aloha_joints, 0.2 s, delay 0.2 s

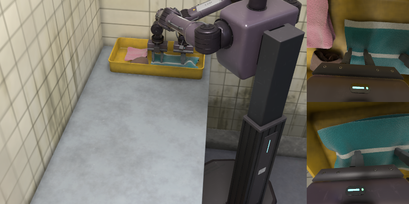R joints 87 -1 -121 62 -61 11 16, 530 1 31, 0 0 -100, 64 77 0, 0. L joints 83 -1 -128 34 -60 26 95, 625 111 27, 0 0 -100, -64 -77 0, 36. Torso joints 795. Base. Camera -964 1110 1266, 66 -40 -64, -52 -85 0
[1.443, -0.016, -2.235, 0.597, -1.049, 0.446, 1.654, 0.33, 1.514, -0.017, -2.112, 1.074, -1.058, 0.192, 0.282, 0.00, 0.795, 0.000, 0.000, 0.000]

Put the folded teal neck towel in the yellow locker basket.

[1.437, -0.021, -2.240, 0.586, -1.047, 0.450, 1.653, 0.33, 1.521, 0.028, -2.105, 1.142, -1.054, 0.164, 0.296, 0.00, 0.795, 0.000, 0.000, 0.000]
